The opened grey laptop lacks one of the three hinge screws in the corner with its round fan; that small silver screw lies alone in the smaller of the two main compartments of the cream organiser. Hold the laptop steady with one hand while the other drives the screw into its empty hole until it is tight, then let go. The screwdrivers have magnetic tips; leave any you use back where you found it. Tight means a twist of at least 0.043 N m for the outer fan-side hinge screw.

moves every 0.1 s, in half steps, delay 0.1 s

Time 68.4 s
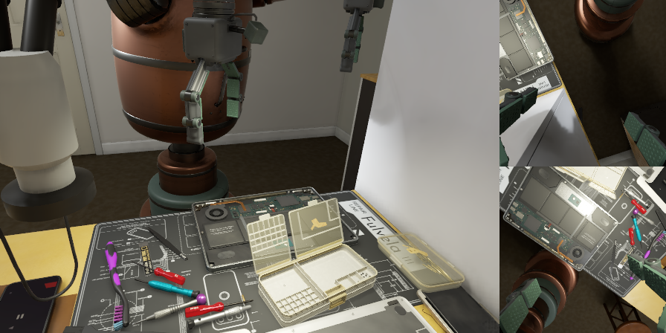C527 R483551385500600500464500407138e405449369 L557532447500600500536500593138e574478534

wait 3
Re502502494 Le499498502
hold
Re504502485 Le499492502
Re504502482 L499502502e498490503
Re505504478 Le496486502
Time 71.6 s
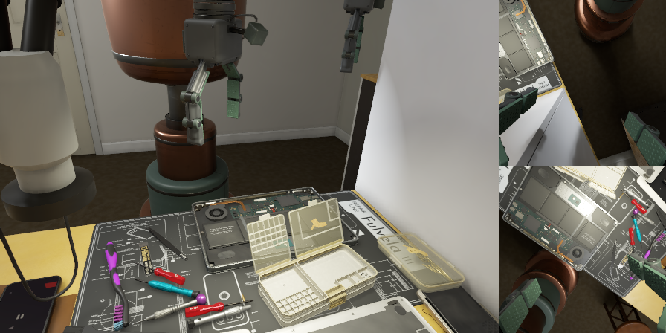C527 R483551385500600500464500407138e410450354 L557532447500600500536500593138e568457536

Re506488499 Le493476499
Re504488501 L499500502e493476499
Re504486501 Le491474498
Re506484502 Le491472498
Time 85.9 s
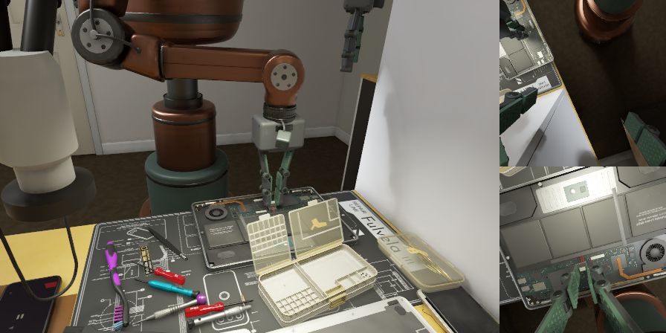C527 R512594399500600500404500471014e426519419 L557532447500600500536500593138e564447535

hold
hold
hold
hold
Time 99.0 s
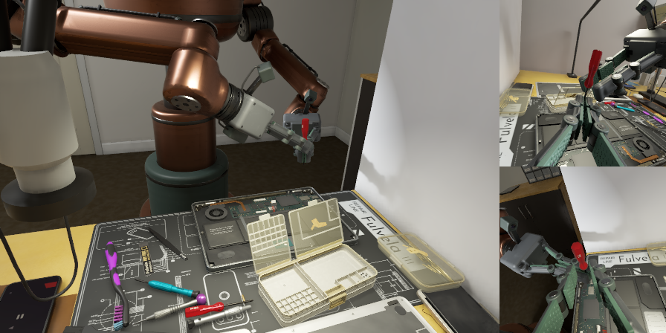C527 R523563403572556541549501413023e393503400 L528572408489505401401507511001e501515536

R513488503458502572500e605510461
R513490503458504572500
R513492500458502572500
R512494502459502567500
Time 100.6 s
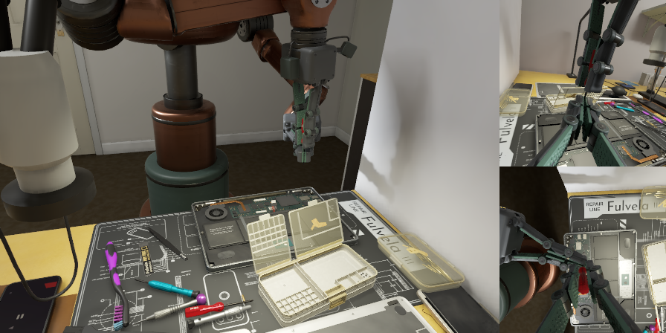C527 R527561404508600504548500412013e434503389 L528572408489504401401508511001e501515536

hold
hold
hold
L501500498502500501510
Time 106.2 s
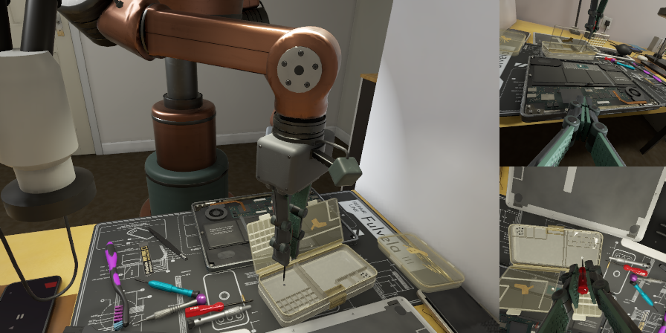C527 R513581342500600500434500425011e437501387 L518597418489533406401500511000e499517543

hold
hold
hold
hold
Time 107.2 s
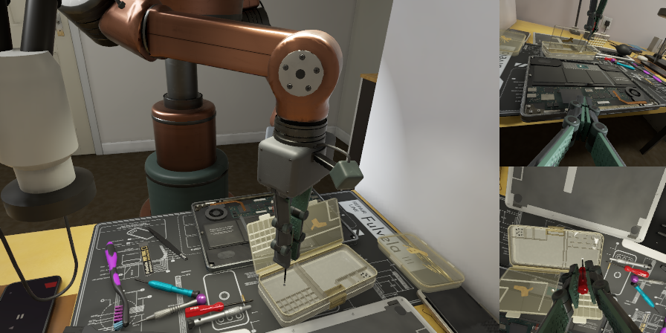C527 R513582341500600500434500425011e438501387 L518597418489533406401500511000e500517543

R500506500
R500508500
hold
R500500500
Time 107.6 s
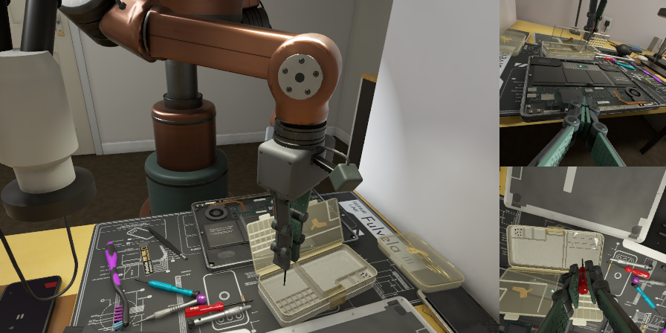C527 R513583341500600500434500425011e439501388 L518597418489533406401500511000e500517543

hold
hold
hold
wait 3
R500498500
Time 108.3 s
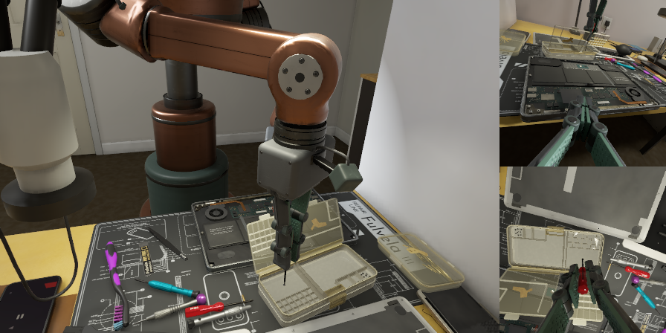C527 R513583341500600500434500425011e438501388 L518597418489533406401500511000e500517543

R500494500
R500486500
R500478500
R500472500
R500470500
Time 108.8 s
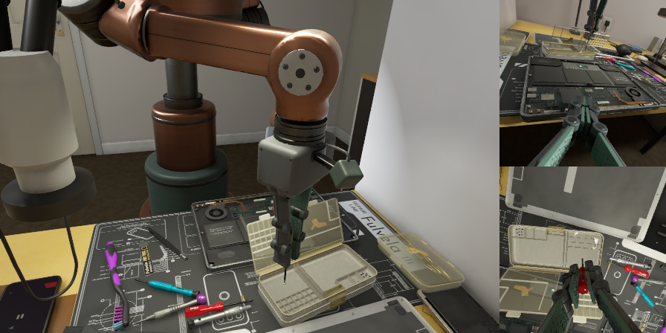C527 R513581341500600500434500425011e438501387 L518597418489533406401500511000e500517543

R500478500
R500486500
hold
hold
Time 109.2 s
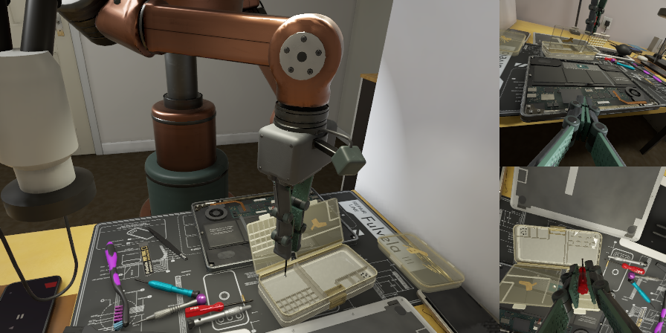C527 R513578341500600500434500425011e437501387 L518597418489533406401500511000e500517543

hold
hold
R492502491
R480502484
R454502471
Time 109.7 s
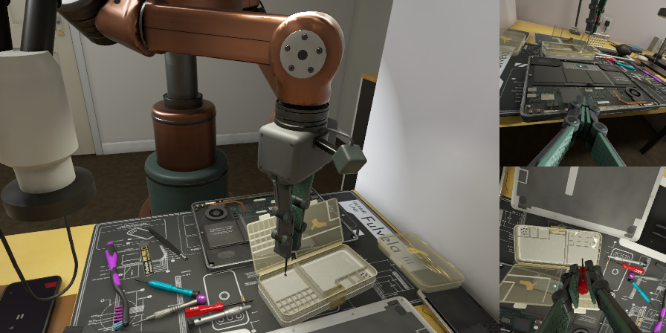C527 R513577341500600500434500425011e437501387 L518597418489533406401500511000e500517543

R427502467
R402502473
R389500488
R393500522
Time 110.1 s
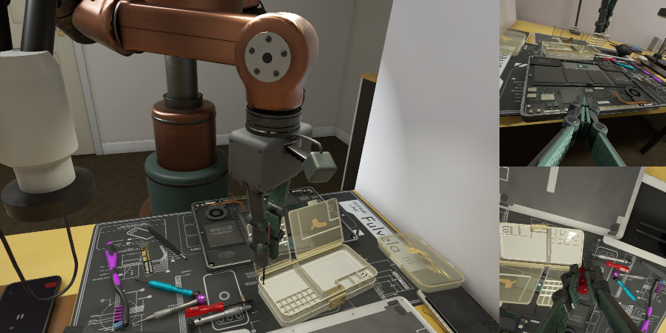C527 R502578337500600500434500425011e430500385 L518597418489533406401500511000e500517543

R404500554499496502500
R421500580499484502500
R437500593500466500500
R452500592502438501500
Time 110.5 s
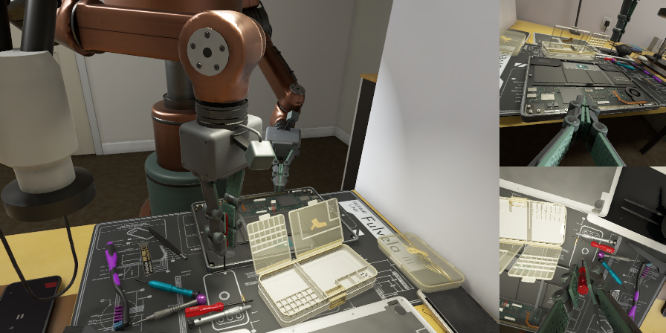C527 R487578346500600499438499421011e410502390 L518597418489533406401500511000e500517543

R463500585502412501500
R471502582502394501500
R473502576502384501500
R476502575502380501500
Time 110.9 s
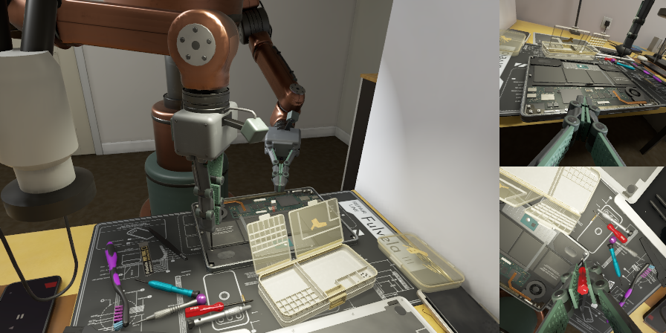C527 R482578358500600499482499402011e399498389 L518597418489533406401500511000e499517543

R476502573502378501500
R476502568502376501500
R479502562502376501500
R482502558503376500500
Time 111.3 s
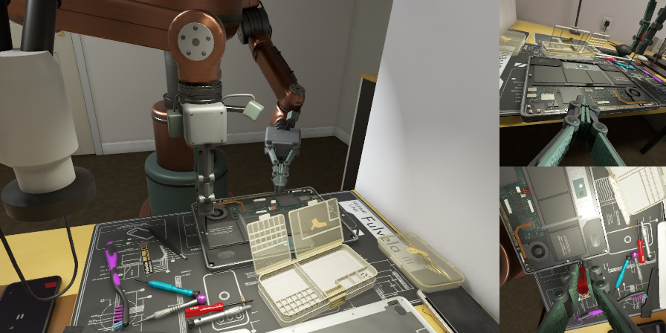C527 R478578369500600499544499410011e393490384 L518597418489533406401500511000e500517543

R485504552503376500500
R485504547503376500500
R486504543502376501500e504452460
R486504543502376501500
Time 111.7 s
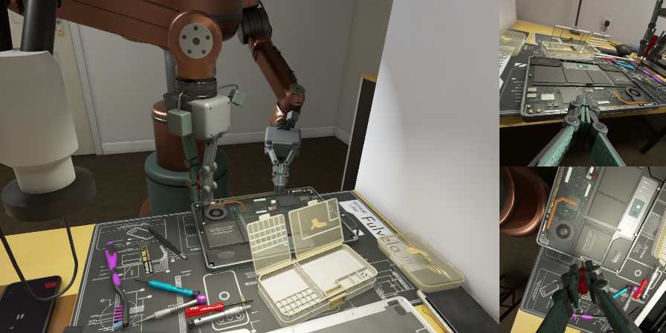C527 R476578376500600500585500448011e392483379 L518597418489533406401500511000e499517543

R486504543502376501500
R486504543500376500500
R486504543500376500500
R486504543500376500500
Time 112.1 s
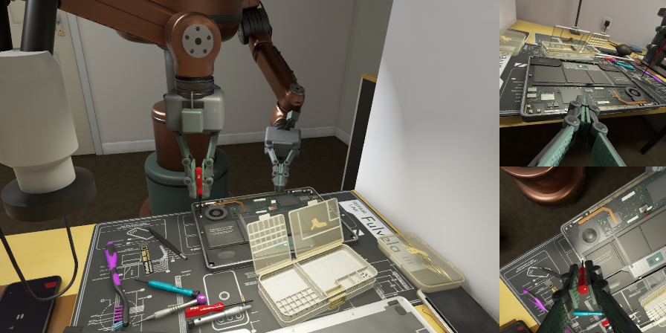C527 R474579383500600499598500517011e394475372 L518597418489533406401500511000e500517543

R486504543502376501500e521466473
R488504544502378501500
R486506543502382501500
R487510546501396498500
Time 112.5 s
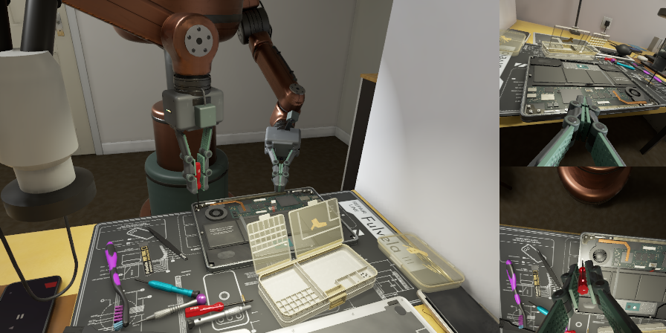C527 R473580388500600499574501567011e397471369 L518597418489533406401500511000e499517543

R485514544500416500500
R487518538500444500500
R489518530
hold
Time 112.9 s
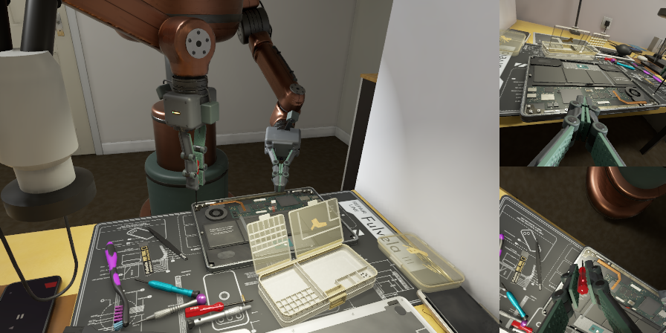C527 R471582395500600499540501592011e399470367 L518597418489533406401500511000e499517543

R498508509
hold
hold
R500500500
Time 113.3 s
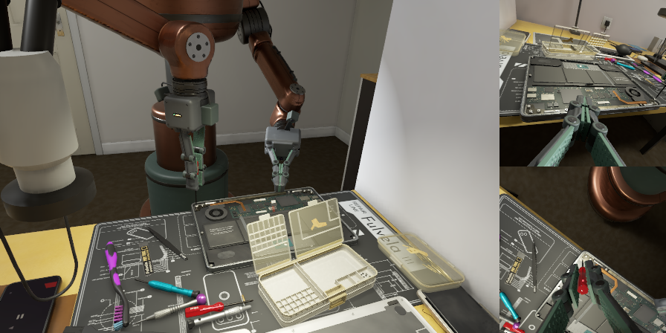C527 R470583397500600500536500593011e400471367 L518597418489533406401500511000e499517543

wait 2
R501500498
R502500497
R502502497
R502504497
hold
R500506500
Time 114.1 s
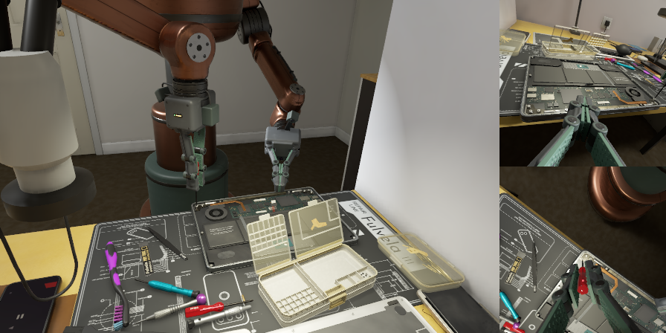C527 R470583396500600500537500593011e400471367 L518597418489533406401500511000e499517543

R500506500
R500506500
R500506500
R500500500
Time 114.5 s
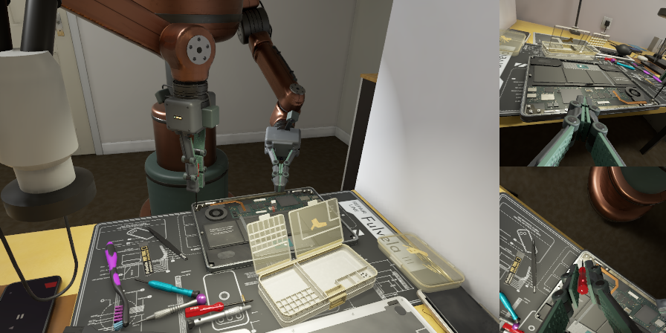C527 R470584396500600499537500593011e400471368 L518597418489533406401500511000e499517543

hold
hold
hold
hold
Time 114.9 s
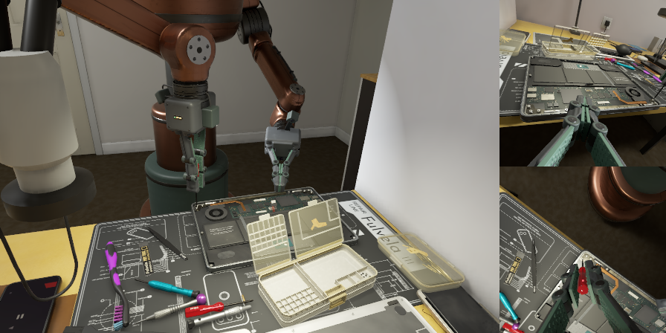C527 R470584396500600499537500593011e400471368 L518597418489533406401500511000e499517543

hold
hold
R500502500500508500500
R498502499500546500500
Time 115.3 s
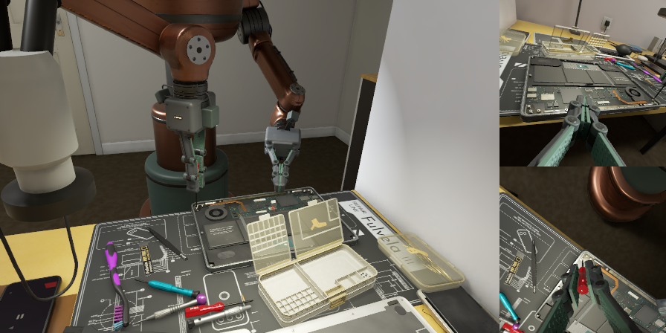C527 R470584396500600500537500593011e400471368 L518597418489533406401500511000e499517543

R498502499500592500500
R497502498500630500500
R497502498500650500500e447556557
R497502498500658500500
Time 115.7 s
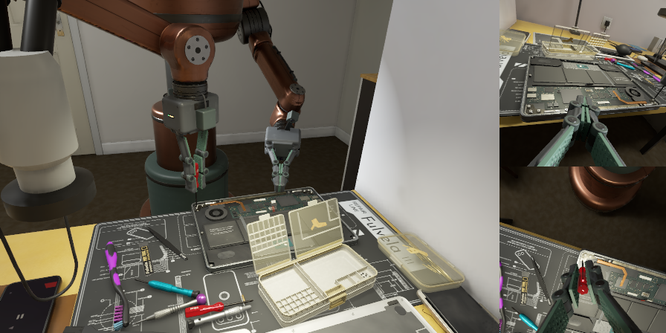C527 R470584396500600500579500562011e395476372 L518597418489533406401500511000e499517543

R498502499500654500500
R500502500500618500500
R502500501
hold
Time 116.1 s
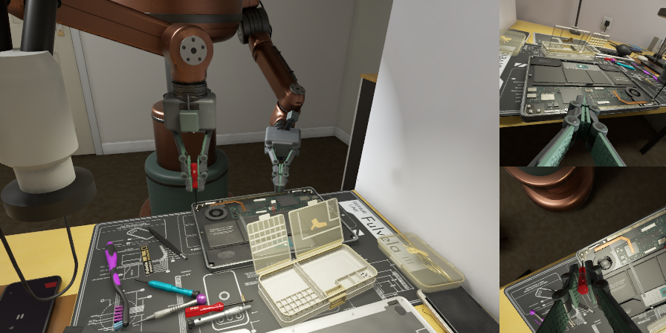C527 R470584396500600500600500503011e390483380 L518597418489533406401500511000e499517543

R502500501500512500500
hold
hold
hold
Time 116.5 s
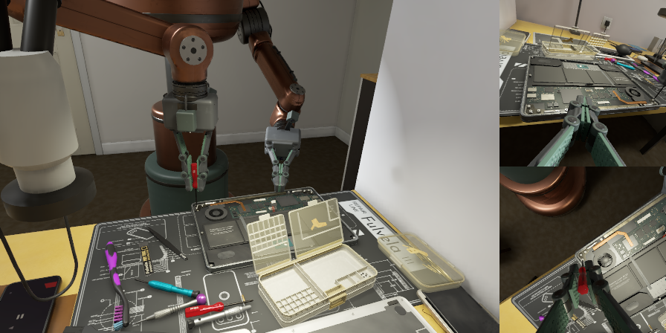C527 R470584396500600500600500494011e389485382 L518597418489533406401500511000e499517543

R498502499500546500500e484526533
R496502499500592500500
R493504499500634500500
R493504499500654500500
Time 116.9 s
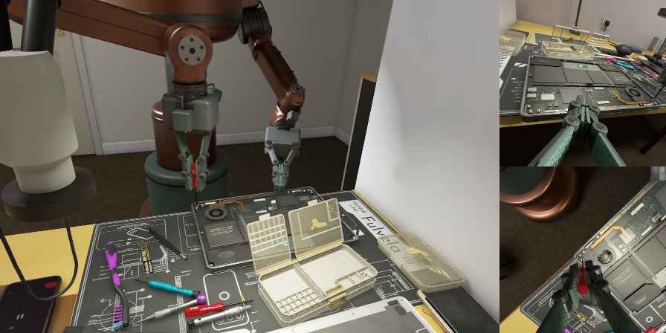C527 R470584396500600500596500471011e387487385 L518597418489533406401500511000e499517543

R493504499499660502500e474580623
R494504501499662502500
R495504503500664503500
R495504503500664500500
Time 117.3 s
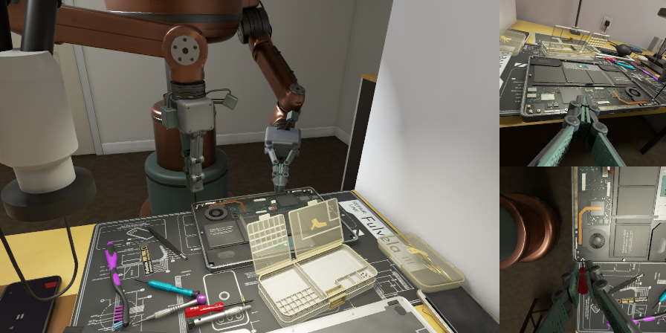C527 R470584396501600500545500410011e383498401 L518597418489533406401500511000e499517543

R496504505500664500500
R496504505500664500500
R499504504502664501500
R503502502502656501500
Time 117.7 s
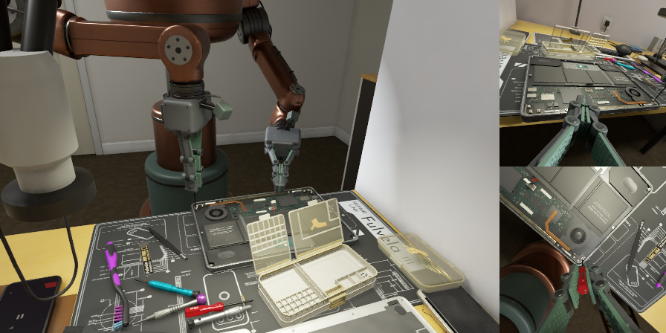C527 R469584396501600500453500412011e386512428 L518597418489533406401500511000e499517543

R504498501500616503500
R504496501499562502500
R503494500499484502500
R498496499498418499500
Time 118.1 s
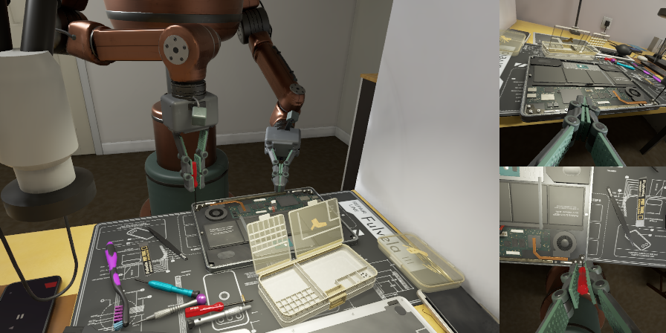C527 R470584397500600500419500441011e392516440 L518597418489533406401500511000e499517543

R496498499500372500500
R496500499500350500500
R496500499502342501500e457438358
R497500498502340501500
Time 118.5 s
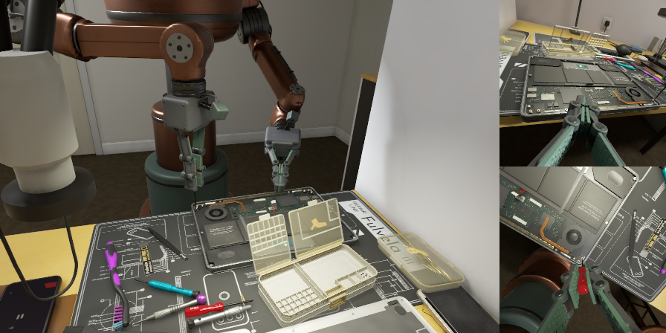C527 R469584396500600499475499403011e385509422 L518597418489533406401500511000e499517543

R497500498502338501500
R498498496503338500500
R498498496503338500500e505416366
R500498497502340501500
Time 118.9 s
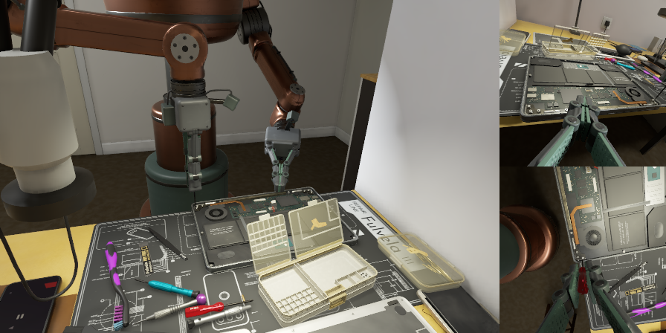C527 R469584396500600499555499417011e382498400 L518597418489533406401500511000e499517543

R500500497502340501500
R501500498502338501500
R501500496502338501500e541420400
R502498497502338501500
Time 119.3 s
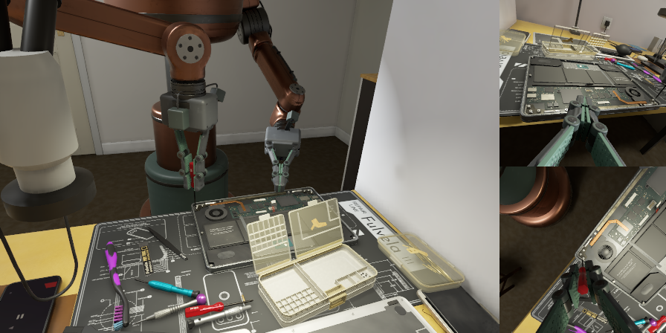C527 R469584396500600499597500475011e386489387 L518597418489533406401500511000e499517543

R501498498502338501500
R503498500500338500500
R502498501502338501500e553438437
R503500502502346501500
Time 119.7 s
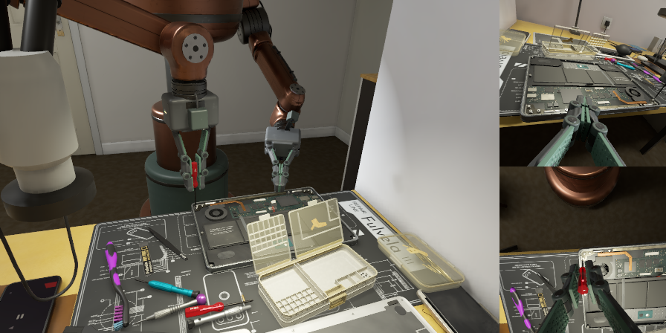C527 R470583396500600499583500555011e393478374 L518597418489533406401500511000e499517543

R502504501502386501500
R502508501503438500500
R501508498501516498500
R500504497500582500500
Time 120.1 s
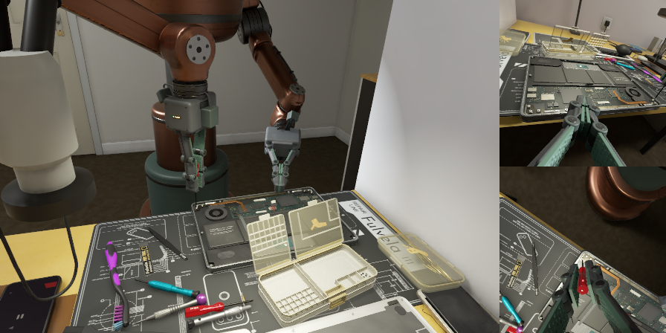C527 R470584396500600500542500591011e400471368 L518597418489533406401500511000e499517543

R498502499500628500500e455548546
R496502499500652500500
R496502499500660500500
R494502498500664500500e444570580
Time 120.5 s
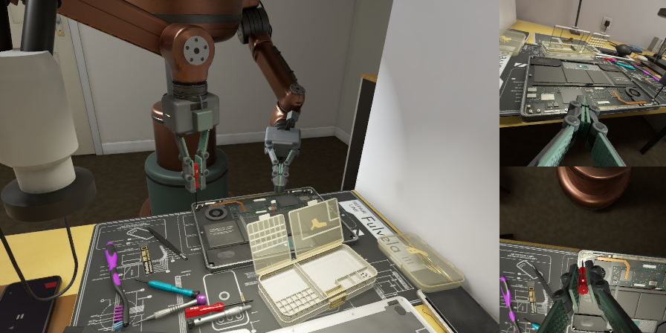C527 R470584396500600501589499545011e393478375 L518597418489533406401500511000e499517543

R494502498499664502500
R496502499499664502500
R494504501499664502500
R494504501499664502500e465584618
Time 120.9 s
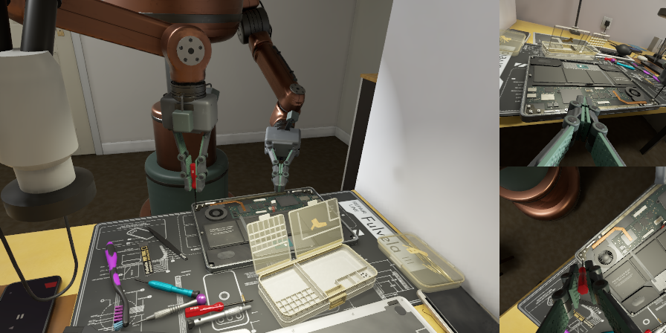C527 R470584396500600500593500463011e386489388 L518597418489533406401500511000e499517543

R494504501499664502500
R494504501500664500500
R495504503500664500500
R496504505500664500500
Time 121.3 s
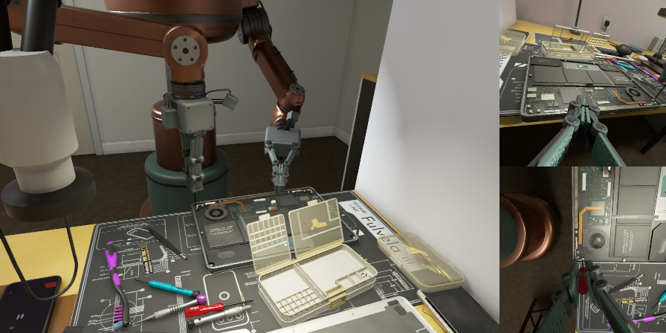C527 R469584396501600500545500411011e383498401 L518597418489533406401500511000e499517543

R496504505502664501500e523576654
R496504505500664503500
R499504504500664503500
R500502503500658503500
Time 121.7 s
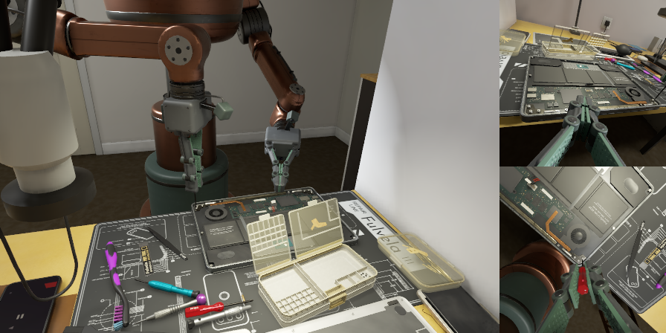C527 R469584396501600500464501407011e385509423 L518597418489533406401500511000e499517543

R503500502499618502500
R503496500500564500500 L500510503
R500494500499486502500
R497496498500420500500
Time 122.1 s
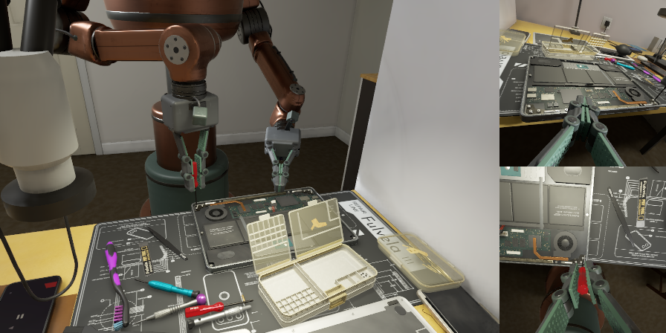C527 R470584397500600500419500441011e393516440 L518597418489533406401500511000e499517543

R496498499500374500500
R494500498500350500500
R496500499502342501500 L500508503
R497500498502340501500
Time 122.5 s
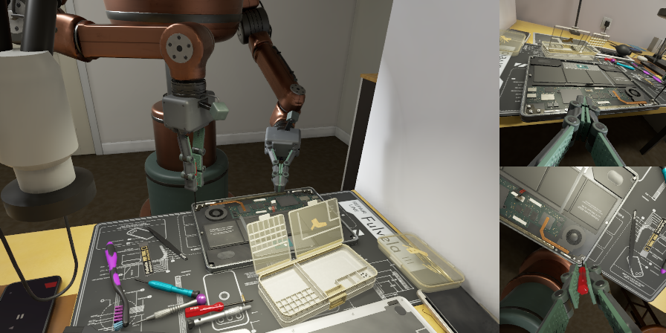C527 R469584396500600499465499406011e387512428 L518597418489533406401500511000e499517543

R497500498503338500500
R498500496503338500500
R498498496503338500500e505416366
R500498497502338501500
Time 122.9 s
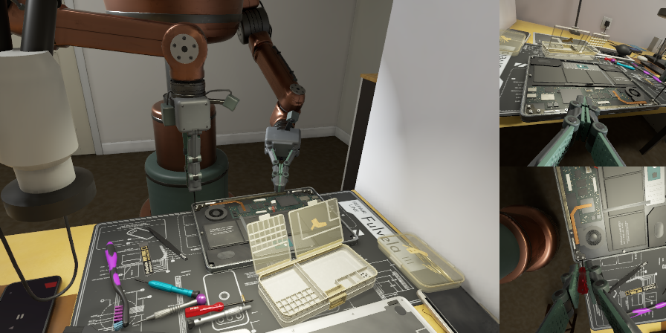C527 R469584396500600499546499411011e382501406 L518597418489533406401500511000e499517543

R501498496502338501500
R502500497502338501500
R501500498502340501500e541422400
R501498498502340501500
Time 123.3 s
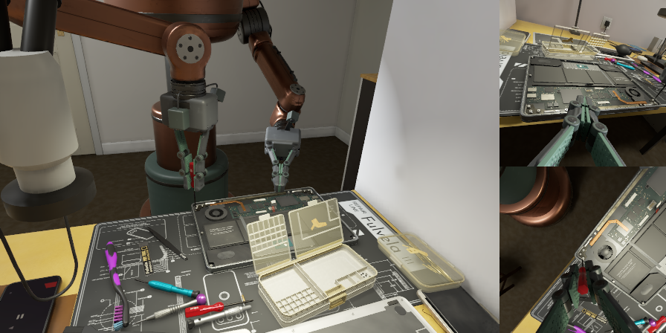C527 R470584396500600499597500475011e386489387 L518597418489533406401500511000e499517543

R501498498502340501500
R503498500500338500500
R504500501503338500500e553438437
R505500504503346500500
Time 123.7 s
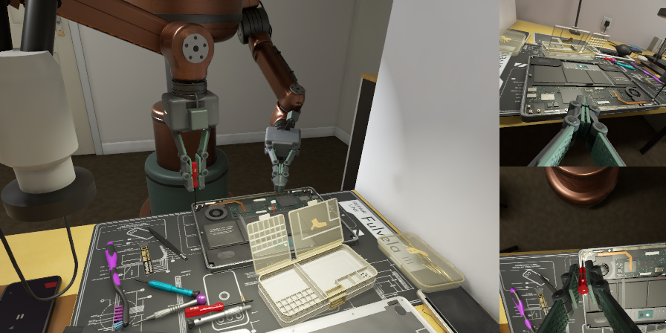C527 R470584396500600499577501563011e395476372 L518597418489533406401500511000e499517543

R503500502502384501500
R502500501500430500500
hold
hold
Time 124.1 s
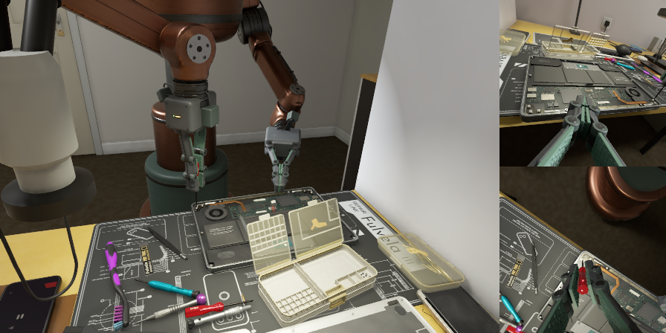C527 R470584396500600500539500592011e400471368 L518597418489533406401500511000e499517543

hold
hold
R500504500
R500506500500508500500
R498508499500546500500
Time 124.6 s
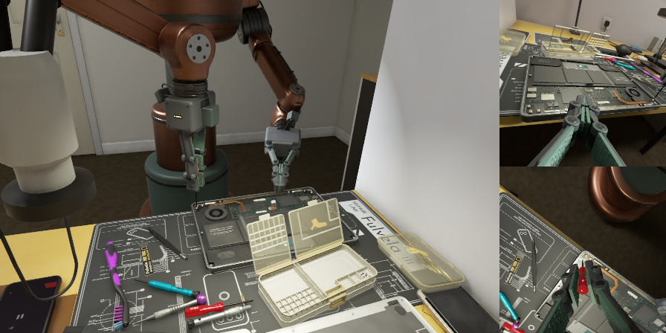C527 R470584396500600500536500593011e400471367 L518597418489533406401500511000e499517543

R498504499500592500500
R497502498500632500500e453546547
R497502498500652500500
R496502499500660500500
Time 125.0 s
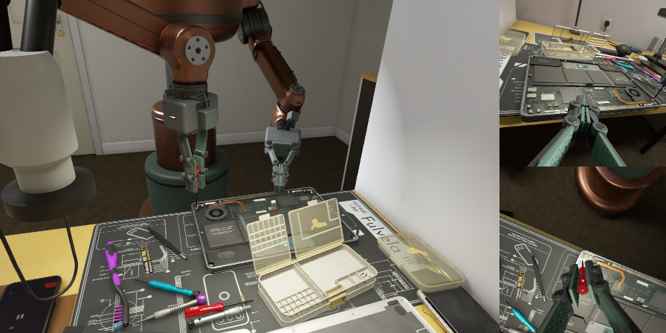C527 R470584396500600500572500569011e395476372 L518597418489533406401500511000e499517543

R496502499500662500500e445570579
R496502499500664500500
R496502499500664500500
R494504501500664500500e457582609
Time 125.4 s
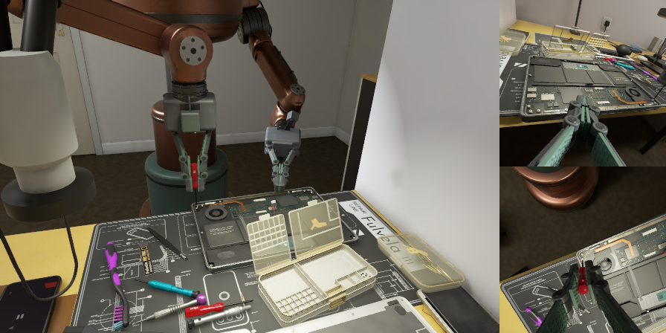C527 R470584396500600500600500494011e387486384 L518597418489533406401500511000e499517543

R494504501499664502500
R496504502499664502500
R495504503500664503500
R495504503502666501500e496582643
